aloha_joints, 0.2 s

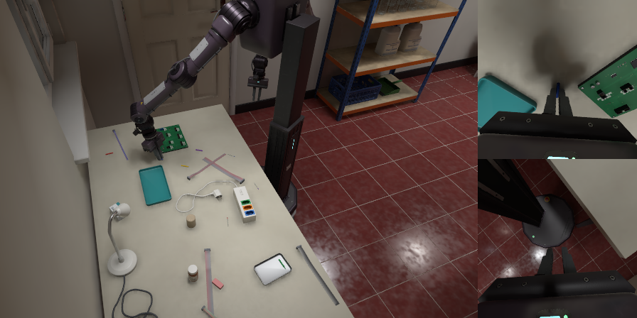R joints -3 48 -60 113 -45 -46 -6, 153 -103 115, -11 23 -97, 90 44 0, 17. L joints 26 39 -35 20 -61 -25 -126, 303 512 14, -26 -4 -96, 16 -99 0, 5. Torso joints 945. Base. Camera -706 1241 1178, 42 -58 -70, -79 -61 4
[0.451, 0.683, -0.604, 0.340, -1.058, -0.433, -2.201, 0.05, -0.052, 0.842, -1.046, 1.972, -0.791, -0.807, -0.101, 0.15, 0.945, 0.000, 0.000, 0.000]

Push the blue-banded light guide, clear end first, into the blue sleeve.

[0.424, 0.706, -0.596, 0.401, -1.074, -0.433, -2.157, 0.00, -0.052, 0.841, -1.048, 1.970, -0.789, -0.808, -0.103, 0.15, 0.945, 0.000, 0.000, 0.000]
